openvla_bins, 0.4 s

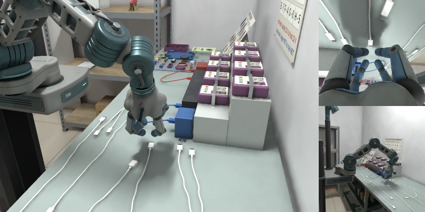R -30 59 806, 6 63 77, -63 -58 52, 30, tips 0 -24 157, 24 0 157, 0 24 157, -25 0 157. Base. Camera 1276, -1 -90 -44

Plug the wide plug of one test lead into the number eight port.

132 145 137 126 134 120 48 128 128 128 128 128 128 128 128 128 128 128 128 128 128 128
